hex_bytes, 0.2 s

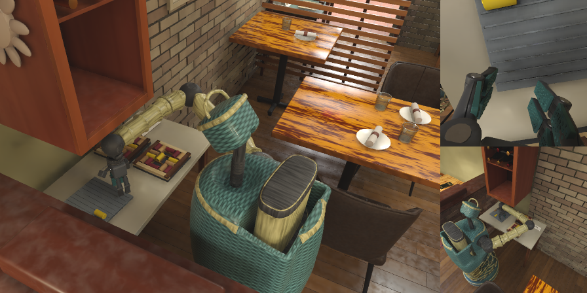R -372 1128 1062, 1 100 0, -56 0 83, 60. Base. Camera 1202, 3 64 77, 100 -5 0

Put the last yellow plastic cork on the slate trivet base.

A446FD80E7F1815599772800800800
